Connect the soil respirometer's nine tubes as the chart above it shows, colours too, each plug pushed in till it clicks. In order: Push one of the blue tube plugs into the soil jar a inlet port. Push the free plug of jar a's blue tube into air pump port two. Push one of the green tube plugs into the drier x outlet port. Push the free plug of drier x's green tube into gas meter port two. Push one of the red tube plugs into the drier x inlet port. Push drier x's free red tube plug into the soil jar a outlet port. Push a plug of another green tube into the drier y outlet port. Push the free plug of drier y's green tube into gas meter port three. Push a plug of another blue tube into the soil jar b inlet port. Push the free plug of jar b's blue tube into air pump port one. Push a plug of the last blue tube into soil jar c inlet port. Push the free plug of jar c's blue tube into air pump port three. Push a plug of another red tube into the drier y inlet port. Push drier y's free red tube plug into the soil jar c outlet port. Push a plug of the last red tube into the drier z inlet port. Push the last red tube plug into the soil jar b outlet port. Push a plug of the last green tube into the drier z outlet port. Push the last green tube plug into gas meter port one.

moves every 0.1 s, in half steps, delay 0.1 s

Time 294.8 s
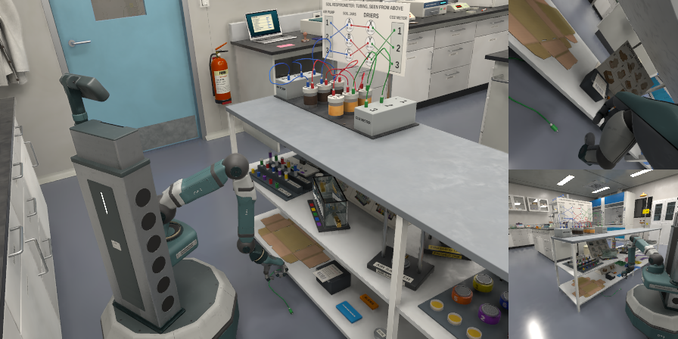C526 R500809599505598483596500530011t518528606i518566607m506543574e470669596

R522584504
R520580504
R518574505500498500500
R519568507
R519560507
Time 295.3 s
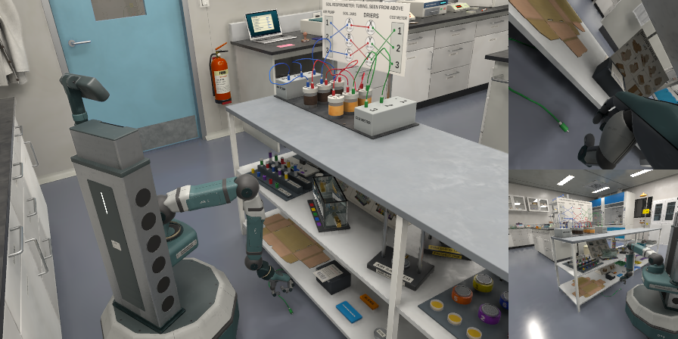C526 R505832600505598482595500530013t518527606i518567608m506543574e477691597

R516556505
R516550505
R516546505
R514538506
R512534505
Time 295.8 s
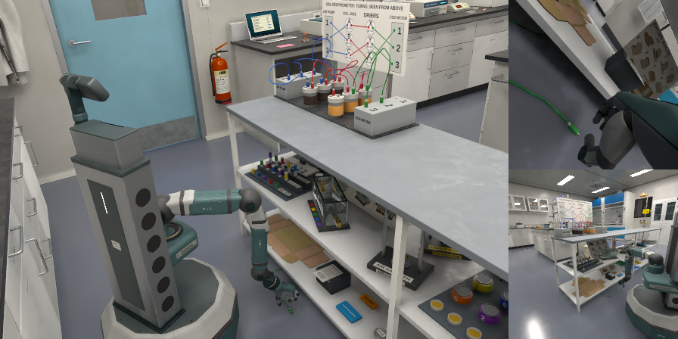C526 R510847601505598483595500531013t518527606i518567608m506543574e478706598

R509528503499498498500
R508522504
R507516502500500500500
R504514501
R503508501
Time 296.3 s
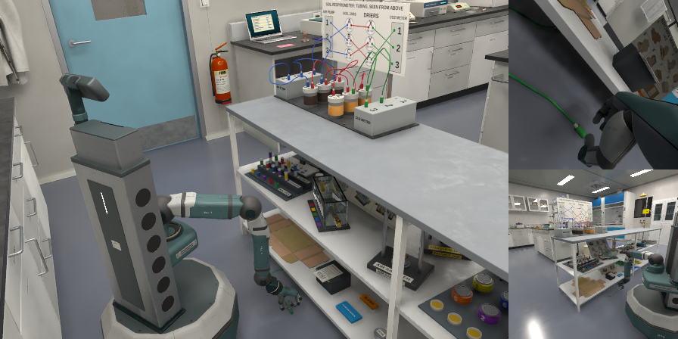C526 R513854602506598483595500531013t518527606i518567608m506543574e477714598

hold
hold
hold
R500502500
R499506503
R497508505500498500500
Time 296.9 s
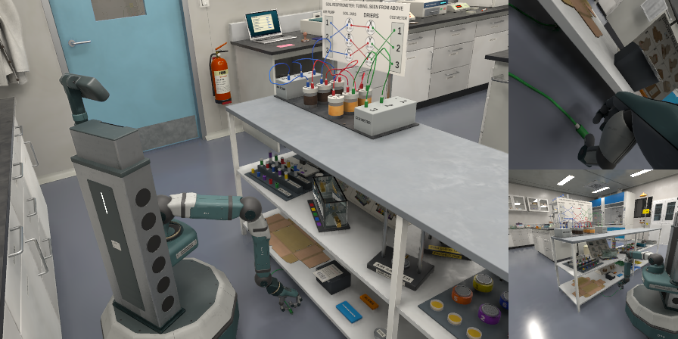C526 R513855603506598483595500531013t518527606i518567608m506543574e477715598

R497510505
R499510504
R499510503
R501508502
R501510502
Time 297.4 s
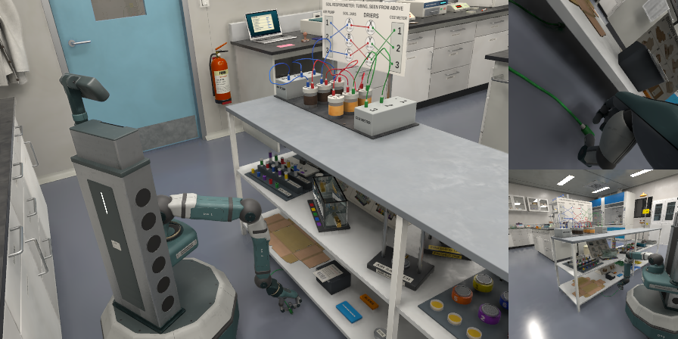C526 R513858604506598483595500532013t518527606i518567608m506543574e477717599

R499512503
R498510501
R500510500
R500510500
R500510500
